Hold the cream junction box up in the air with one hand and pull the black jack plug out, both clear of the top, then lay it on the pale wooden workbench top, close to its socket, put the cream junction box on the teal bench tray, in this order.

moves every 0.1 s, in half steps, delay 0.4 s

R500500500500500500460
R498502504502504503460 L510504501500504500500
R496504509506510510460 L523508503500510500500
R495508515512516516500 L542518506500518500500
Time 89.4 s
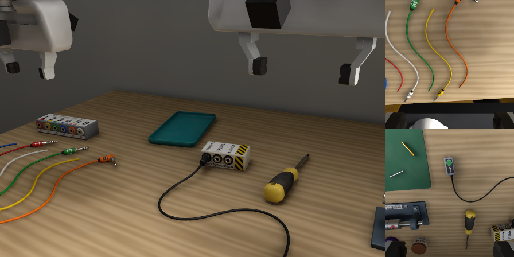C522 R526526347500600500416500555080e499438236 L430536406500600500584500445080e351438328

R493510516515520522500 L564524507501526497500
R493510520516522523473 L579530510501532497500
R491512521516524523500 L585530511502536496500
R490512522516524523500 L588532512501536495500
R490510519516522523500 L588532512501536495500
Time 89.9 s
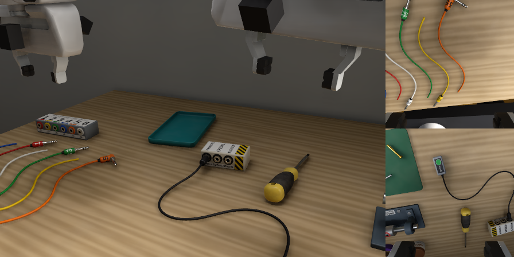C522 R525527350491599507422489562052e500438236 L436539407500600500578500437080e354438332

R491510521517522525500 L588534512501536497500
R491510521517524525500 L587532510502536496500
R493510520516524523500 L588532512501536495500
R490510519516522523500 L586532513501536495500
R491508521516524523500 L588532512501536495500
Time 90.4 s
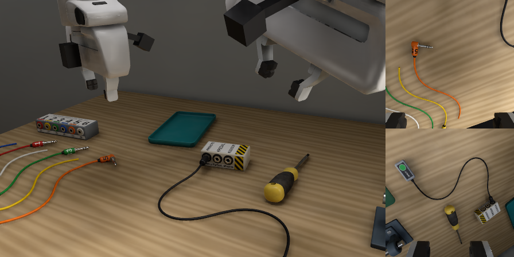C522 R522530355473593525443464573036e502438238 L460547410503600500552498415080e370442347

R492508523516524523500 L587532510501536495500
R491510521516522523500 L588532512501536495500
R491512521516522523500 L588532512502536496500
R494508517515522522500 L588532512502536496500
R495506515510518517500 L588532512501536495500
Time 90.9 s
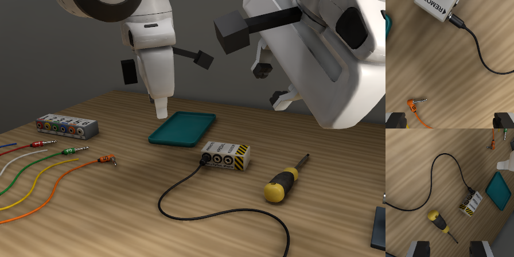C522 R520533361461580546471442576036e503438240 L484556413506600499519498402080e386451360

R496504509506510510500 L585532511501536495500
R498500504503504505500 L580530512501534495500
L566524511502526496500
R500500500 L548518507501518497500
L529510502501510497500
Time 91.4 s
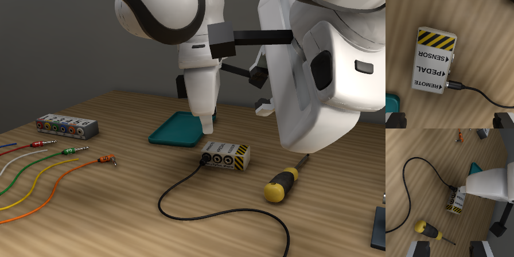C522 R518535366457565562498430571036e504439245 L507565416508600497484499401080e401468371

L511502503501504497500
hold
hold
L500504500
L500514500
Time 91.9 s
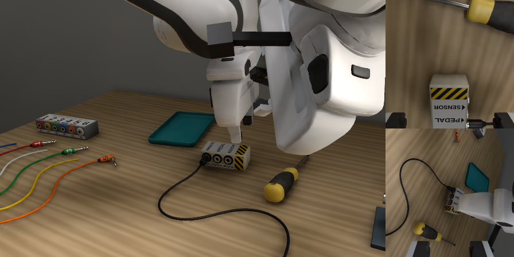C522 R518535366457564563499429571036e504439245 L521570418509599496465499406080e411484375

L498526501
L497540499
L497544499
L499542498
L500536500
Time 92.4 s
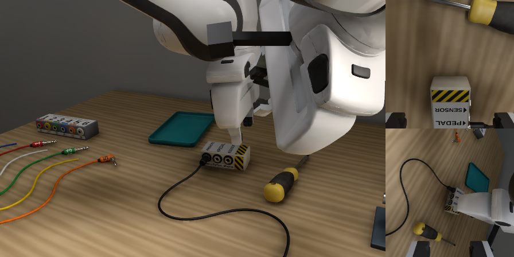C522 R518535366457564563499429571036e504439245 L521572418510599496465500406080e411484375

L501530502
L500526500
L500514500
hold
L500500500
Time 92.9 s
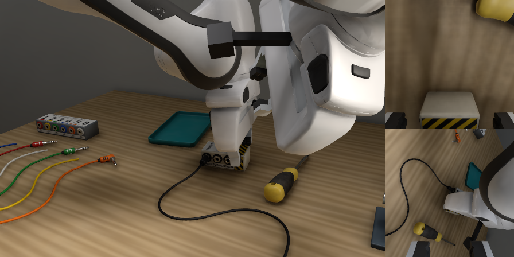C522 R518535366457564563499429571036e504439245 L520582418510599496465500406080e413489376

L500502500500500500460
L500502500500500500460
L500500500500500500460
hold
hold
L500500500500500500460
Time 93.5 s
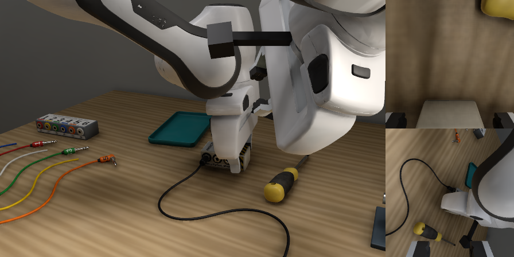C522 R518535366457564563499429571036e504439245 L521585418510599496465500406080e413491376

L500500500500500500460
L500500500500500500490
L500500500500500500490
L500500500500500500490
hold
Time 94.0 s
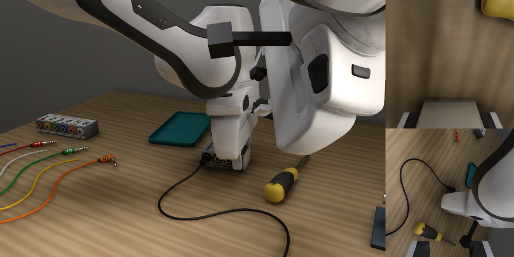C522 R518535366457564563499429571036e504439245 L521585418510599496465500406050e413491376

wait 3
L500482500
L498466501501498502500
L489454501499486505500
L479460500493476508500
L474472503491470512500
L472482504492468514500
L471486502492468514500
R500500500 L470486501491468512500
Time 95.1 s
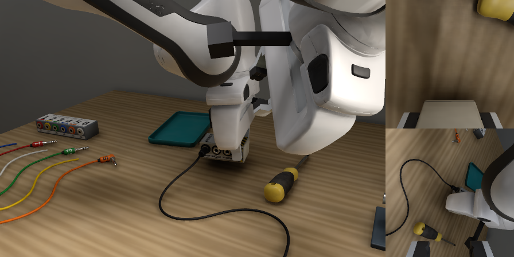C522 R518535366457564563499429571036e504439245 L520579418509600496470499405050e412487375

L471488502489468513500
L471490502490468515500
L473488501492468514500
L473490501491468512500
L471494502491468512500
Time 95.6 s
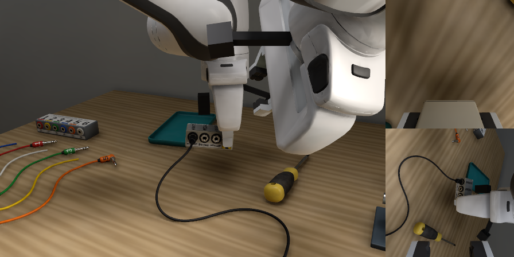C522 R518535366457564563499429571036e504439245 L512574419500599489501489401050e410483375

L470494503492468514500
L471492502492468514500
L474492503491468512500
L472496504489468513500
L471496502489468513500
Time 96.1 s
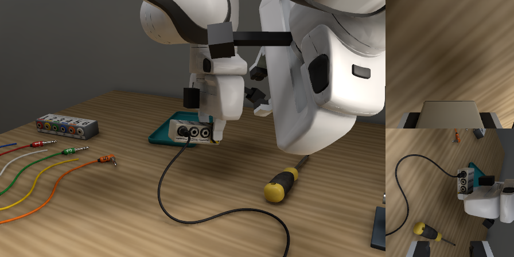C522 R518535366457564563499429571036e504439245 L505572419494598480530483406050e408481375

L473494501491468512500
L473492501491468512500
L473494501491468512500
R499500503 L471496502491468512500
R490504515 L473496501491468512500
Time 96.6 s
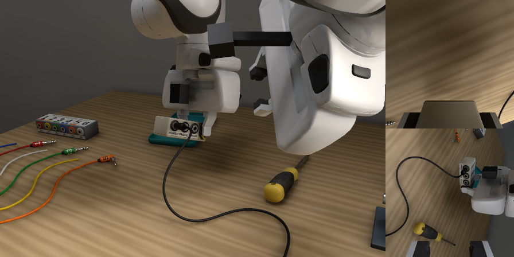C522 R518535366457564563499429571036e504439245 L497571420490594468563481424050e406479377

R478510531 L473494501489468513500
R466516549 L473494501489468513500
R459520561 L472494504491468512500
R451524567 L474496503491470512500
R452524569 L472494504491468512500
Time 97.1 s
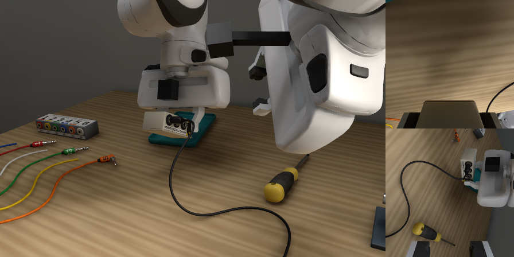C522 R517535367457564563499429571036e504439246 L489569420492590458585485450050e403476378

R452522569 L473494501491468512500
R452522569 L473494501491470512500
R452522569 L478496501493474511500
R453522566 L483496503495480507500
R464516553 L492496502498490504500
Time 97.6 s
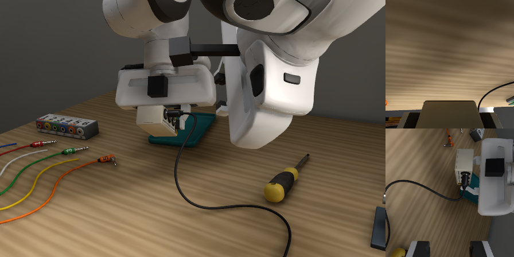C522 R506541384457564563499430571036e504443262 L482568421496585448598492480050e400473379

R473512538 L498498501498498501500
R489506520
L500500500
R503498501
R500498500
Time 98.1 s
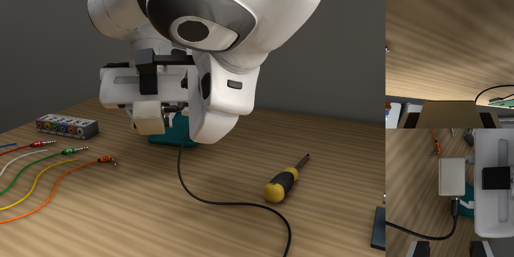C522 R494547401457565563499430571036e502451278 L477567421501582443600500502050e397470379

R498502501
R493510511
R485520522
R479528528
R481526527
